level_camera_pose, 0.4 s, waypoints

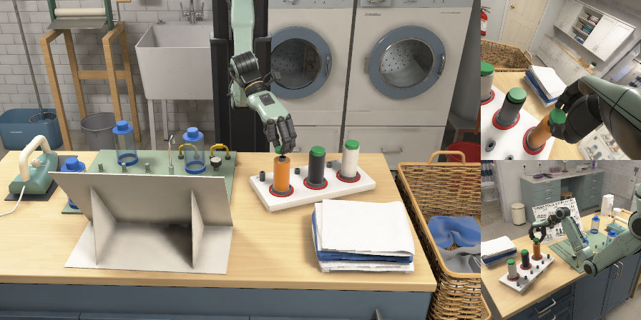R 107 681 1229, 15 98 -15, 42 -20 -88, 34, tips 20 30 148, 31 83 150, 8 83 149, -14 51 67. Camera 1725, -1 51 86, 100 2 0
R527670557515598485542480412034t500500500i500500500m500500500r500500500

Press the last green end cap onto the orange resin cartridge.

R527672557515598485542480412020t501514497i499493498m500493498
